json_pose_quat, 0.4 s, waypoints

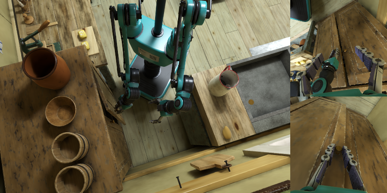R 588 26 59, 38 -29 -88, 60 80 0, 25. L 523 229 199, 29 -50 -82, 86 50 0, 100. Camera 691 275 1334, -20 -10 -97, -47 88 0
{"right": {"position": [0.588, 0.026, 0.059], "rotation": [0.233, 0.309, 0.919, -0.077], "gripper": 0.025}, "left": {"position": [0.523, 0.229, 0.199], "rotation": [0.261, 0.475, 0.827, -0.151], "gripper": 0.100}}

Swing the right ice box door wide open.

{"right": {"position": [0.438, 0.080, 0.060], "rotation": [0.243, 0.097, 0.965, -0.023], "gripper": 0.014}}
